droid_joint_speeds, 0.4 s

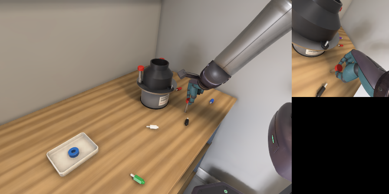R joints -39 37 -36 129 -72 16 141, 441 -55 75, 4 -2 -100, 52 -85 4, 11, tips 15 29 124, 16 65 125, 6 45 63, -10 43 56, -22 42 51. Torso joints 709. Base. Camera 311 544 483, 42 -70 -58, -82 -56 8

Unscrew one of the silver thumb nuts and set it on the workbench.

[0.00, 0.00, 0.00, 0.00, 0.00, 0.00, 0.00, 0.88, -0.003, -0.043, 0.010, -0.005, 0.045, 0.013, 0.000, 0.000, 0.000, 0.000, 0.000, 0.000, 0.000, 0.000, 0.000, 0.000, 0.000, 0.000, 0.000]
